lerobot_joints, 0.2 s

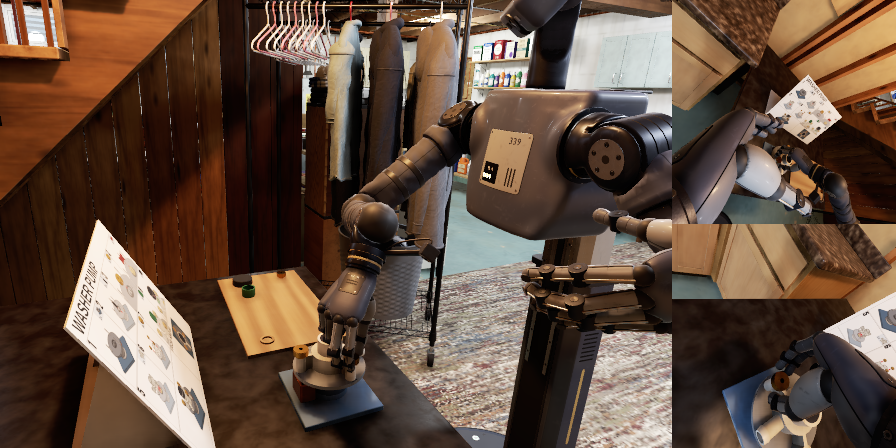R joints 50 4 -70 93 30 -73 34, 476 146 874, 0 0 -100, 72 69 0, 31, tips 15 24 124, 23 70 125, 6 70 125, -10 40 66, -22 39 60. L joints -11 40 63 116 -72 94 -112, 353 407 1144, 22 -97 -11, -88 -25 41, 96, tips 15 12 123, 21 -106 124, 4 -106 125, -13 -107 122, -28 -104 102. Torso joints 709. Base. Camera 696 717 1281, -29 -91 -29, -95 30 3
{"right_j1.pos": 50.3, "right_j2.pos": 4.0, "right_j3.pos": -70.5, "right_j4.pos": 93.4, "right_j5.pos": 30.0, "right_j6.pos": -73.4, "right_j7.pos": 33.5, "right_grip.pos": 32, "right_thumb_x.pos": 15.3, "right_thumb_y.pos": 24.1, "right_thumb_z.pos": 124.4, "right_index_x.pos": 23.4, "right_index_y.pos": 69.8, "right_index_z.pos": 125.1, "right_middle_x.pos": 5.9, "right_middle_y.pos": 69.9, "right_middle_z.pos": 125.5, "right_ring_x.pos": -9.9, "right_ring_y.pos": 40.4, "right_ring_z.pos": 66.1, "right_little_x.pos": -21.5, "right_little_y.pos": 38.6, "right_little_z.pos": 59.7, "left_j1.pos": -10.7, "left_j2.pos": 39.9, "left_j3.pos": 62.7, "left_j4.pos": 116.2, "left_j5.pos": -72.3, "left_j6.pos": 93.8, "left_j7.pos": -112.1, "left_grip.pos": 100, "left_thumb_x.pos": 15.1, "left_thumb_y.pos": 12.0, "left_thumb_z.pos": 123.1, "left_index_x.pos": 21.1, "left_index_y.pos": -105.7, "left_index_z.pos": 124.2, "left_middle_x.pos": 4.0, "left_middle_y.pos": -106.2, "left_middle_z.pos": 125.3, "left_ring_x.pos": -12.6, "left_ring_y.pos": -106.9, "left_ring_z.pos": 121.5, "left_little_x.pos": -28.1, "left_little_y.pos": -104.4, "left_little_z.pos": 102.2, "t1.pos": 709.1, "forward.pos": 0.0, "left.pos": 0.0, "turn_left.pos": 0.0}

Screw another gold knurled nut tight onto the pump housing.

{"right_j1.pos": 50.3, "right_j2.pos": 4.1, "right_j3.pos": -70.4, "right_j4.pos": 93.5, "right_j5.pos": 30.1, "right_j6.pos": -73.4, "right_j7.pos": 33.4, "right_grip.pos": 32, "right_thumb_x.pos": 15.2, "right_thumb_y.pos": 24.3, "right_thumb_z.pos": 124.3, "right_index_x.pos": 23.7, "right_index_y.pos": 69.8, "right_index_z.pos": 124.5, "right_middle_x.pos": 5.9, "right_middle_y.pos": 70.1, "right_middle_z.pos": 125.5, "right_ring_x.pos": -10.0, "right_ring_y.pos": 40.5, "right_ring_z.pos": 65.4, "right_little_x.pos": -21.3, "right_little_y.pos": 38.6, "right_little_z.pos": 59.7, "left_j1.pos": -10.7, "left_j2.pos": 39.9, "left_j3.pos": 62.6, "left_j4.pos": 116.2, "left_j5.pos": -72.3, "left_j6.pos": 93.8, "left_j7.pos": -112.1, "left_grip.pos": 100, "left_thumb_x.pos": 15.0, "left_thumb_y.pos": 12.0, "left_thumb_z.pos": 123.1, "left_index_x.pos": 21.1, "left_index_y.pos": -105.6, "left_index_z.pos": 124.2, "left_middle_x.pos": 4.0, "left_middle_y.pos": -106.2, "left_middle_z.pos": 125.3, "left_ring_x.pos": -12.6, "left_ring_y.pos": -106.9, "left_ring_z.pos": 121.5, "left_little_x.pos": -28.2, "left_little_y.pos": -104.4, "left_little_z.pos": 102.2, "t1.pos": 709.1, "forward.pos": 0.0, "left.pos": 0.0, "turn_left.pos": 0.0}
